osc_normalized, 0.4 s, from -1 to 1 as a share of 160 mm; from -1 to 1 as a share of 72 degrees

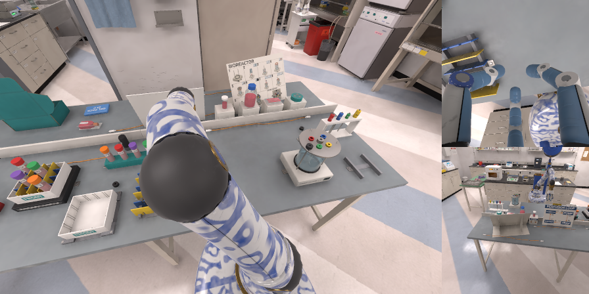R 447 165 172, 2 4 -100, -71 -70 -4, 35, tips 0 -26 147, 22 13 146, -22 13 146. Base. Head -12 48. Camera 17 135 690, 66 -14 -74, -21 -98 0

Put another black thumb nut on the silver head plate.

[0.084, 0.592, -0.113, -0.002, -0.024, 0.287, 0.50, 0.000, 0.000, 0.000, 0.000, 0.000, 0.000, 0.000, 0.000, 0.000, 0.000, 0.000, 0.000, 0.000, 0.000]
